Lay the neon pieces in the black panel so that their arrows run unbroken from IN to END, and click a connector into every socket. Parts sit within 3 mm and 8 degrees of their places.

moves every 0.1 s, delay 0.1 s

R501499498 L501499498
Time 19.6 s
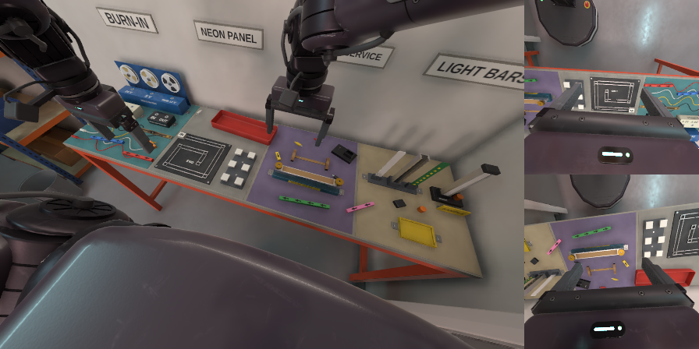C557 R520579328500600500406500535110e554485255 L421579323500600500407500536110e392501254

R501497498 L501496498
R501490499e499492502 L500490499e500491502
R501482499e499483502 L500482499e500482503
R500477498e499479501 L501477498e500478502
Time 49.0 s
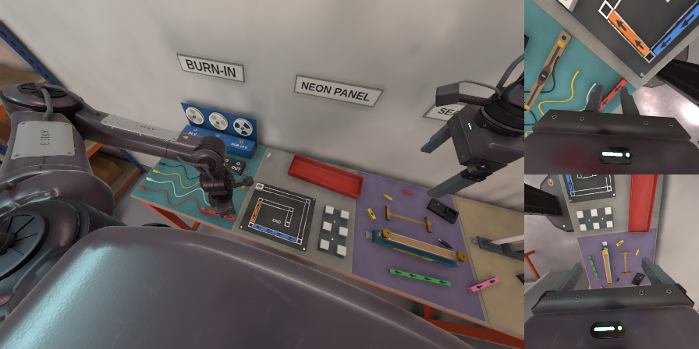C557 R590579302500600500535500594110e609500229 L468653310500600500520500402032e403553316

L475500498500535500500
L484499499500527501500
L492499499500516501500
L497502499500507500500
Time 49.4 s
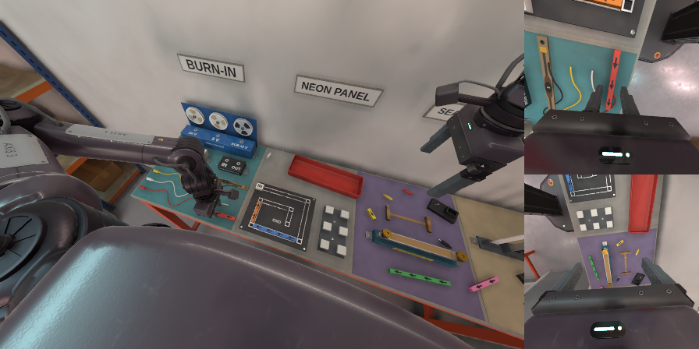C557 R590579302500600500535500594110e609500229 L458653309500600500474500403032e392552305

L499505499
L500505499
L500502499
hold
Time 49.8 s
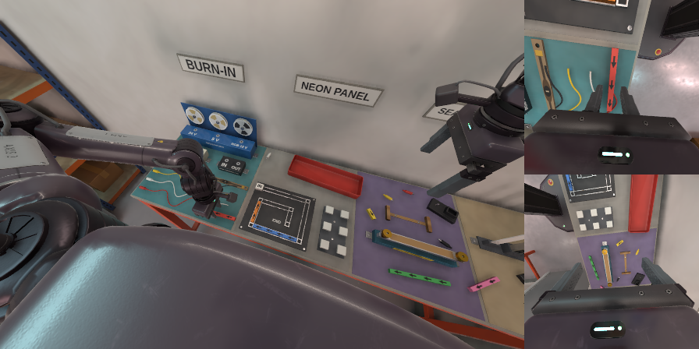C557 R590579302500600500535500594110e609500229 L458655309500600500470500405032e391552304

hold
hold
hold
L501499499
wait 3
L500502499e503498504
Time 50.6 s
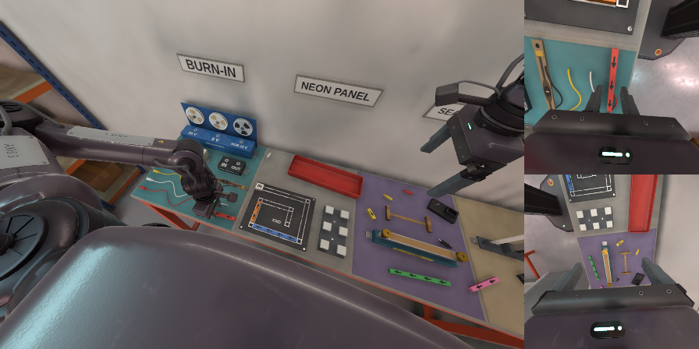C557 R590579302500600500535500594110e609500229 L458655309500600500471500404032e391552305

L500506499
L501511499
L500515499
L500512499e504508502
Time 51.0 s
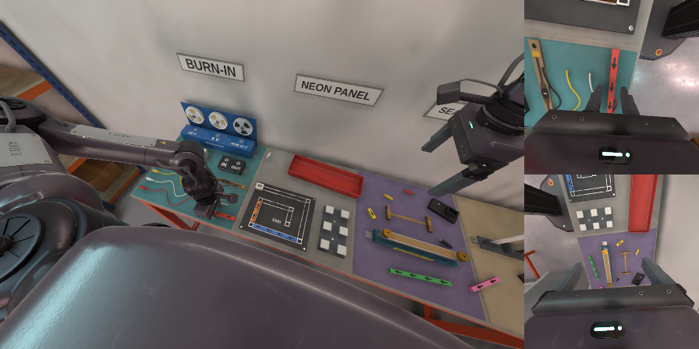C557 R590578302500600500535500594110e608499229 L458657309500600500471500404032e393552306

L500507499501500500476e503506501
L500503498e502503501
L500500499500500500500
hold
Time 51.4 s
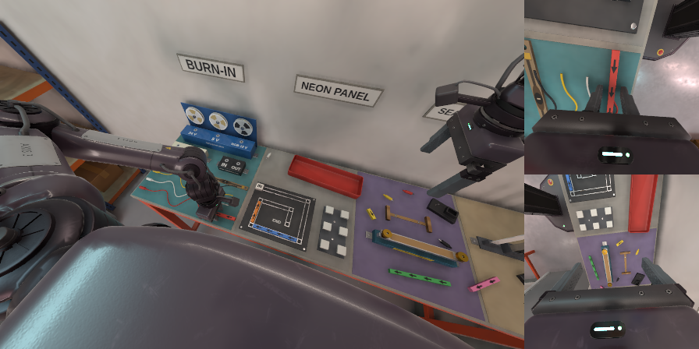C557 R590579302500600500535500594110e609500229 L458662309500600500470500405032e394555307

hold
hold
hold
L500495499
